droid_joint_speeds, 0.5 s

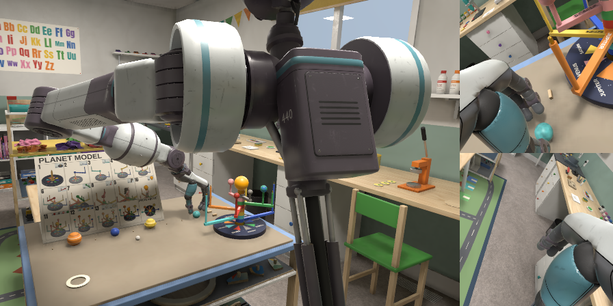R joints 98 54 -62 82 -117 70 -155, 884 -410 351, 1 0 -100, 100 0 1, 119, tips 21 -14 152, 30 130 154, 6 130 155. L joints 102 42 -108 99 77 -31 1, 692 62 52, -1 0 -100, -50 87 1, 39, tips 21 -28 153, 34 -88 154, 9 -88 155. Torso joints 485. Camera -546 316 536, 94 -29 -20, -29 -96 3

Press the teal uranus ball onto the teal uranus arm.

[0.00, 0.00, 0.00, 0.00, 0.00, 0.00, 0.00, 0.00, 0.000, 0.000, 0.000, 0.000, 0.000, 0.000, 0.000, 0.000, 0.000, -0.01, -0.02, -0.04, -0.03, -0.01, 0.04, 0.00, 0.67, 0.000, 0.000, 0.000, 0.000, 0.000, 0.000, 0.000, 0.000, 0.000, -0.002]
